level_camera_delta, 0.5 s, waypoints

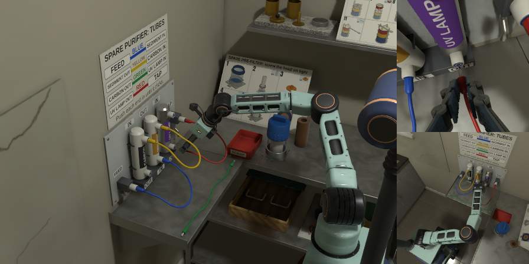R -50 1069 1539, -50 83 24, 44 0 90, 14. Base. Camera 1189, 0 54 84, 100 0 0

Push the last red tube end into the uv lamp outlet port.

R486500507499501500486 B500500500
